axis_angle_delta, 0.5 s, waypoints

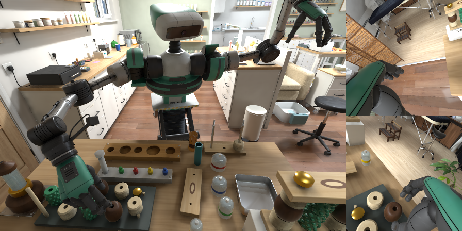R 634 -309 108, -11 29 -95, 95 32 -1, 50, tips 15 14 125, 24 79 126, 7 79 126, -10 40 66, -22 39 60. L 342 447 431, 0 0 -100, -95 -30 0, 96, tips 15 12 123, 21 -106 124, 4 -106 125, -13 -107 122, -28 -104 102. Base. Camera 949 -157 530, -85 13 -51, 17 99 -2

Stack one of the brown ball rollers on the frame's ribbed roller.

right position: 0.4 -1.0 -0.1; rotation: -0.40 -0.01 0.92 0.5; gripper: 5.0; thumb: 0.0 0.0 0.0; index: 0.0 0.0 0.0; middle: 0.0 0.0 0.0; ring: 0.0 0.0 0.0; little: 0.0 0.0 0.0
left position: 0.0 0.0 0.0
base: 0.0 0.0 0.0
